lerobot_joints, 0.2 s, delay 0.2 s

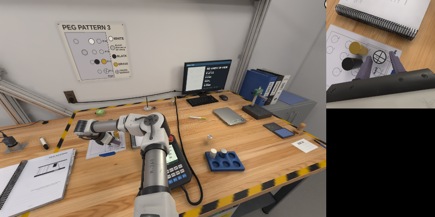R joints 23 98 -106 85 -111 91 120, 856 76 924, 31 -47 -83, -83 -56 0, 45. Torso joints 677. Base. Head -18 32. Camera 255 -28 1491, 81 -26 -53, -31 -95 0
{"j1.pos": 22.5, "j2.pos": 98.0, "j3.pos": -106.2, "j4.pos": 85.3, "j5.pos": -110.5, "j6.pos": 91.4, "j7.pos": 120.0, "grip.pos": 41, "t1.pos": 677.2, "forward.pos": 0.0, "left.pos": 0.0, "turn_left.pos": 0.0, "pan.pos": -17.9, "tilt.pos": 32.0}

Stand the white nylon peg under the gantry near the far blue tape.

{"j1.pos": 25.8, "j2.pos": 103.3, "j3.pos": -101.9, "j4.pos": 88.2, "j5.pos": -106.5, "j6.pos": 94.6, "j7.pos": 117.4, "grip.pos": 41, "t1.pos": 677.2, "forward.pos": 0.0, "left.pos": -0.1, "turn_left.pos": 0.0, "pan.pos": -17.9, "tilt.pos": 32.0}
